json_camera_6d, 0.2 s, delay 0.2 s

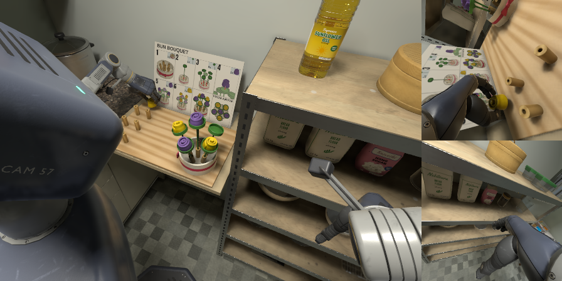R 259 161 430, -6 56 83, 86 -39 33, 96, tips 15 -12 123, 21 106 124, 4 106 125, -13 107 122, -28 104 102. L -284 -195 1040, 9 35 93, -95 -24 18, 33, tips 15 -24 124, 23 -72 125, 6 -71 125, -10 -42 59, -21 -41 53. Base. Camera 699, 3 -69 -72
{"right": {"position": [0.259, 0.161, 0.430], "rotation": [-0.508, -0.731, 0.456, 0.860, -0.393, 0.326], "gripper": 0.096, "thumb": [0.015, -0.012, 0.123], "index": [0.021, 0.106, 0.124], "middle": [0.004, 0.106, 0.125], "ring": [-0.013, 0.107, 0.122], "little": [-0.028, 0.104, 0.102]}, "left": {"position": [-0.284, -0.195, 1.040], "rotation": [-0.291, 0.903, -0.316, -0.953, -0.243, 0.183], "gripper": 0.033, "thumb": [0.015, -0.024, 0.124], "index": [0.023, -0.072, 0.125], "middle": [0.006, -0.071, 0.125], "ring": [-0.010, -0.042, 0.059], "little": [-0.021, -0.041, 0.053]}, "base": [0.000, 0.000, 0.000]}

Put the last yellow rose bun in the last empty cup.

{"right": {"position": [0.259, 0.161, 0.430], "rotation": [-0.507, -0.732, 0.455, 0.860, -0.393, 0.327], "gripper": 0.096, "thumb": [0.015, -0.012, 0.123], "index": [0.021, 0.106, 0.124], "middle": [0.004, 0.106, 0.125], "ring": [-0.013, 0.107, 0.122], "little": [-0.028, 0.104, 0.102]}, "left": {"position": [-0.258, -0.195, 1.012], "rotation": [-0.329, 0.887, -0.324, -0.940, -0.275, 0.201], "gripper": 0.018, "thumb": [0.015, -0.029, 0.124], "index": [0.023, -0.069, 0.125], "middle": [0.006, -0.070, 0.125], "ring": [-0.011, -0.042, 0.059], "little": [-0.021, -0.041, 0.054]}, "base": [0.000, 0.000, 0.000]}
